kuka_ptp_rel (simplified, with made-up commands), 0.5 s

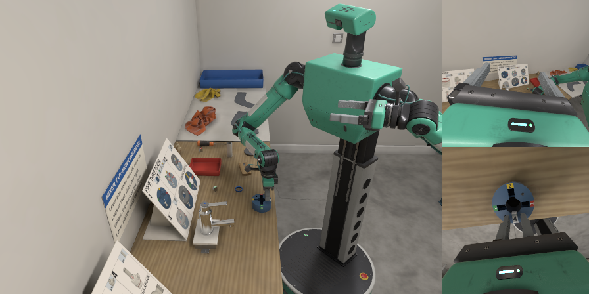R joints 28 32 -63 117 40 -99 108, 394 -111 913, 0 0 -100, -65 -76 0, 24. L joints 37 70 -5 126 -54 44 -27, 482 243 1491, 42 -91 -7, -91 -41 -7, 110. Torso joints 822. Base. Camera 1274 736 1899, -51 -69 -51, -79 61 -4

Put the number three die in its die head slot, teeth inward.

R: PTP_REL {A1 7.94, A2 12.94, A3 -7.59, A4 7.80, A5 -2.31, A6 12.88, A7 -37.52}
R: GRIP(27.1)
L: PTP_REL {A1 -0.18, A2 0.03, A3 0.16, A4 0.01, A5 0.08, A6 0.00, A7 -0.08}
